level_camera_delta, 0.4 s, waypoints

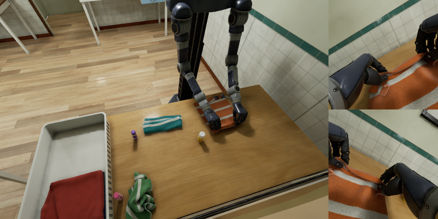R 355 886 499, 34 82 -47, 21 -55 -81, 3, tips 18 38 124, 22 57 126, 4 54 126, -12 49 122, -27 51 110. L 495 885 534, -7 81 -58, -21 56 80, 1, tips 14 -38 125, 21 -54 127, 5 -54 127, -12 -48 122, -28 -49 109. Base. Camera 1733, -1 80 59, 100 1 0

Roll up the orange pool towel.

R499497503500500500497t501531485i498482492m501491495r499499500 L500498503500500500499t506466483i498522491m499511494r499501499l500500500 B499500500
